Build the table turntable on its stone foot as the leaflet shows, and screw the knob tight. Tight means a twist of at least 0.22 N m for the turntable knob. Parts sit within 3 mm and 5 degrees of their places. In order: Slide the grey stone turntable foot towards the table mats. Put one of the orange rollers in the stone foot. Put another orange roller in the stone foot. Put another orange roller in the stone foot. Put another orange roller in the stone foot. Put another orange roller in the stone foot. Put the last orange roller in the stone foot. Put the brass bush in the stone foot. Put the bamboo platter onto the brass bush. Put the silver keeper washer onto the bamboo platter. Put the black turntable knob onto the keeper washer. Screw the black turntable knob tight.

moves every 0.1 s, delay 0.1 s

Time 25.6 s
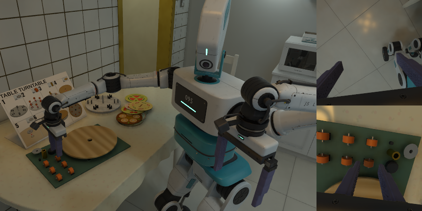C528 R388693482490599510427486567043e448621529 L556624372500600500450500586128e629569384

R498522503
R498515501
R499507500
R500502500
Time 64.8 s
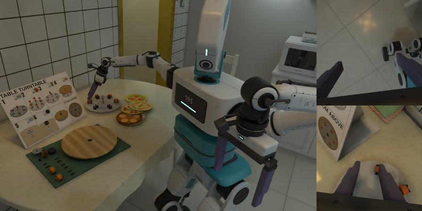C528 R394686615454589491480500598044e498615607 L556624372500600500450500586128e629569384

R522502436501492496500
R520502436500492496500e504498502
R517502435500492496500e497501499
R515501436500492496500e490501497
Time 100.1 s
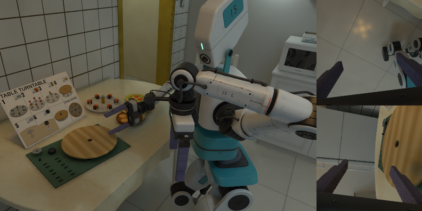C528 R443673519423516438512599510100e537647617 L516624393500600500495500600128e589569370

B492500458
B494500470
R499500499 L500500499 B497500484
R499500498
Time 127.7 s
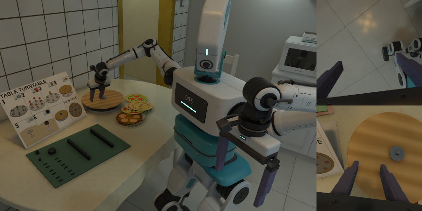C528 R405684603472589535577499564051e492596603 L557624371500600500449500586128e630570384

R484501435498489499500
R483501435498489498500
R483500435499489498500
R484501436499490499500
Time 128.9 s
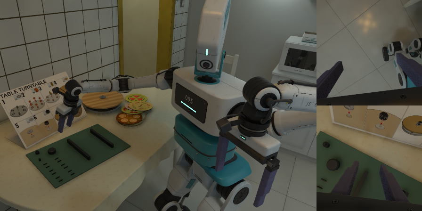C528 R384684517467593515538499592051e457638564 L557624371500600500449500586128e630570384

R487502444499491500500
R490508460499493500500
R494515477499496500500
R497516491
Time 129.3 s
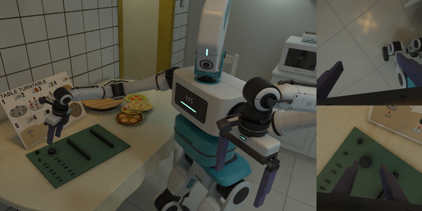C528 R380686496467594510527499596051e452638544 L557624371500600500449500586128e630570384

R499513498
hold
R500502501
hold
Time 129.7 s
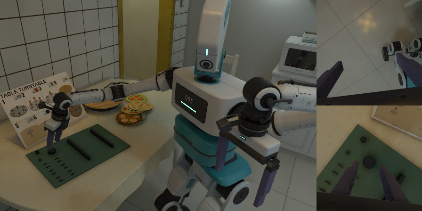C528 R379691495467594510527499596051e452640542 L557624371500600500449500586128e630570384

hold
R499502500
R497506500
R495513501
R493519502
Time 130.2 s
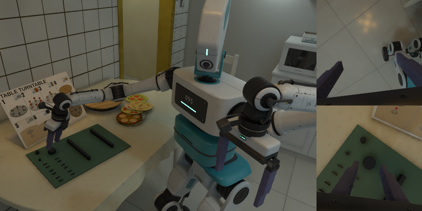C528 R379692495467594509527500596051e452641542 L557624371500600500449500586128e630570384

R492523503
R492522502
R495515501
R497508501
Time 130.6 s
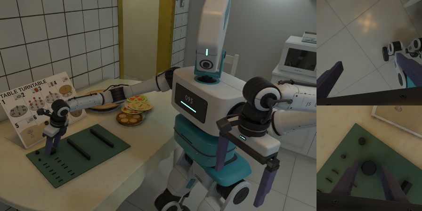C528 R375701496467594510527499596051e453643540 L557624371500600500449500586128e630570384

hold
hold
R500500500500500500473
R500500500
hold
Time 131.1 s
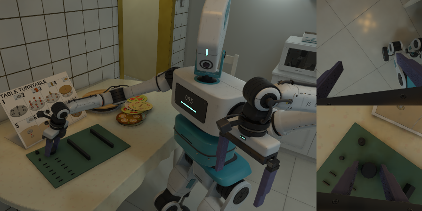C528 R375703496467594510527500596051e453643540 L557624371500600500449500586128e630570384

hold
hold
hold
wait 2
R500496500
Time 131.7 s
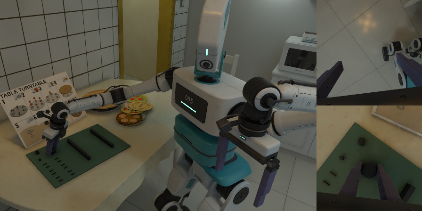C528 R375703496467594510527500596034e453643539 L557624371500600500449500586128e630570384

R500490501
R501477504
R503464509500501500500
R508456525500504500500
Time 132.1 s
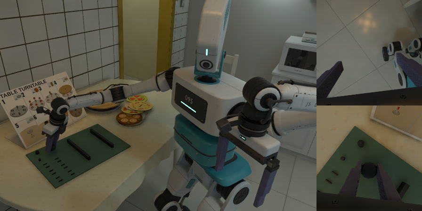C528 R375696497467594510527500596034e452642541 L557624371500600500449500586128e630570384

R513455542500507500500
R517462555500509499500
R520473562500511499500
R521486565500511499500
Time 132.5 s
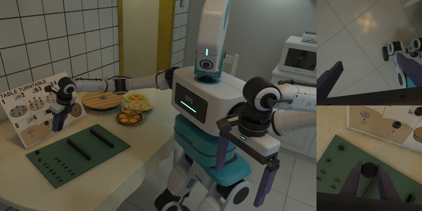C528 R381678517467594513537501593034e453637556 L557624371500600500449500586128e630570384

R521496565500511498500
R520500565500511498500
R520501565501511499500
R521500564501511500500
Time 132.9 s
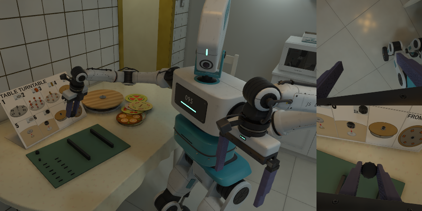C528 R390676545471594517552500586034e463632578 L557624371500600500449500586128e630570384

R521500563500511500500
R521500563500511499500
R520499563500511499500
R520500564500511499500e533449520
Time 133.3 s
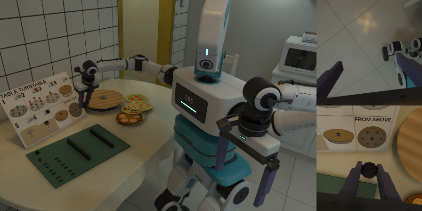C528 R399676573474594523565500576034e478618596 L557624371500600500449500586128e630570384

R521499564500511500500e533455514
R521499563500511500500e530463509
R521500563500510500500
R520500562500510499500
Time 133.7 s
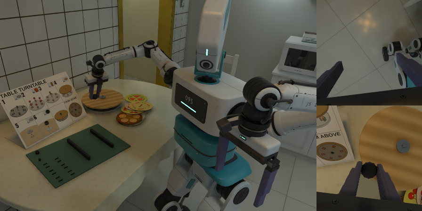C528 R408676601478594526577500564034e492598603 L557624371500600500449500586128e630570384

R518500557500510500500
R514506542501507500500
R509511527501505500500
R504511513
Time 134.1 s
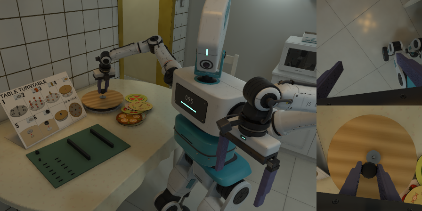C528 R415678622481594529584500554034e499591604 L557624371500600500449500586128e630570384

R501509503
R500505500
hold
hold
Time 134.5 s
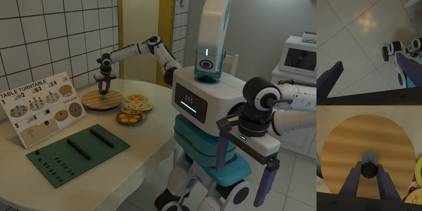C528 R415681625482594529585500553034e499592604 L557624371500600500449500586128e630570384

hold
R498500504
R495500508
R492502512
R491504513
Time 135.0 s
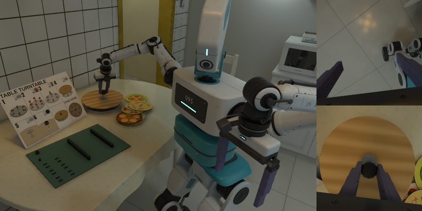C528 R415681626482594529585500553034e498593604 L557624371500600500449500586128e630570384

R494507509500500500500
R498509503
R500510501
R500510500
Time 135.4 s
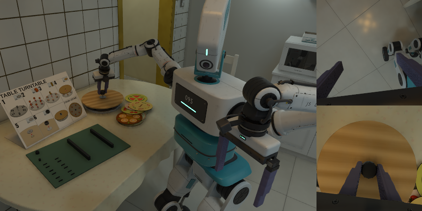C528 R412684630482594529585500553034e495596604 L557624371500600500449500586128e630570384

R500509500
R500507500
R500504500
R500502500
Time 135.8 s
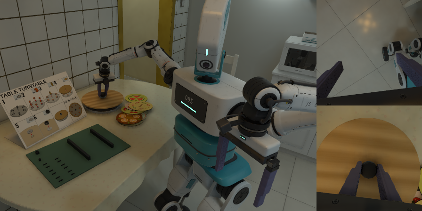C528 R412687630482594529585500553034e494597604 L557624371500600500449500586128e630570384

hold
hold
R500501500500500500517
hold
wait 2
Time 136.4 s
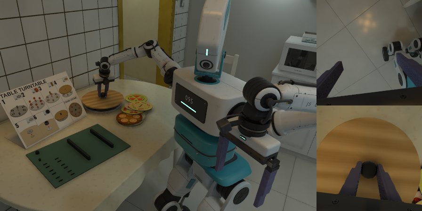C528 R412688630482594529585500553038e494598604 L557624371500600500449500586128e630570384

hold
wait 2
R500500500499500500500
R500500500496500498500
R501500500491500494500
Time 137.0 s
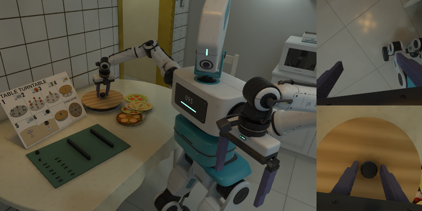C528 R412688630482594529585500553051e494598604 L557624371500600500449500586128e630570384

R501500498487500491500
R500499497484500490500
R501499497484498491500
R501500497489495493500
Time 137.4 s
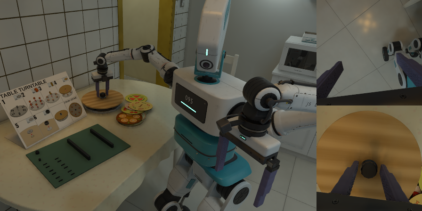C528 R412688630494599511585500553051e488606602 L557624371500600500449500586128e630570384

R501501499495494496500
R501500500499495499500
R500499501501497500472
R500500501
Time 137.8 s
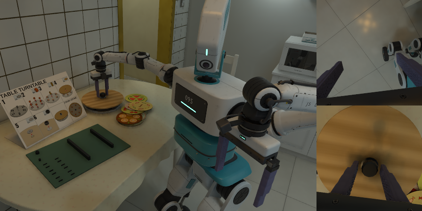C528 R413688629500600499581500559051e481614599 L557624371500600500449500586128e630570384

hold
hold
hold
hold
